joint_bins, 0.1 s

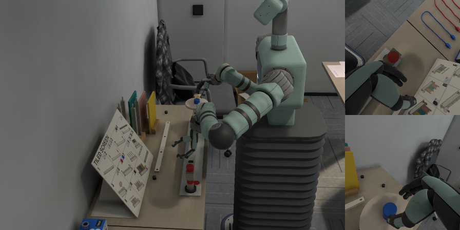R joints -12 10 -6 143 16 -108 112, 349 -289 176, 48 22 -85, 42 -91 0, 46, tips 13 10 104, 18 68 105, 3 69 105. L joints 54 59 -75 129 74 -121 -62, 419 246 181, 90 15 -40, 43 -35 83, 34, tips 13 -16 104, 17 -63 106, 3 -63 105. Torso joints 344. Base. Camera 252 1640 1146, 11 -86 -49, -99 -10 -4

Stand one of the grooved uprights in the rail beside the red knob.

128 128 128 128 128 128 128 145 128 128 128 128 128 128 128 128 128 127 124 130 124 128 128 141 109 128 128 128 128 128 128 128 128 128 128 128 128 128
